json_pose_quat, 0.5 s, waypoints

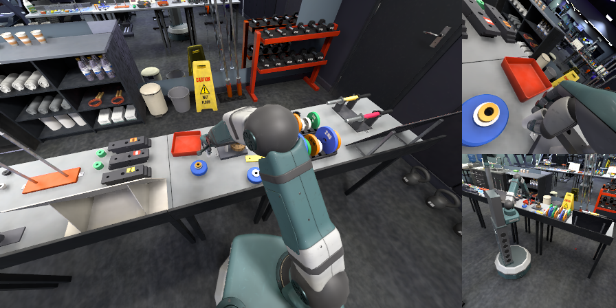R 518 408 864, 0 0 -100, 76 65 0, 13, tips 15 33 124, 22 61 125, 4 61 125. Base. Head 11 53. Camera 13 188 1543, 60 12 -79, 19 -98 0
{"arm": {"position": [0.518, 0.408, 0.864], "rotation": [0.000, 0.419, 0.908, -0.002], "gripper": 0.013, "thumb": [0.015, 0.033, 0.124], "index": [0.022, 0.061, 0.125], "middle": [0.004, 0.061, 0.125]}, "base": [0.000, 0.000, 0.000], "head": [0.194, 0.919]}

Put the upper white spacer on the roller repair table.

{"arm": {"position": [0.516, 0.411, 0.823], "rotation": [0.000, 0.419, 0.908, -0.001], "gripper": 0.000, "thumb": [0.015, 0.036, 0.123], "index": [0.022, 0.059, 0.124], "middle": [0.004, 0.060, 0.124]}}
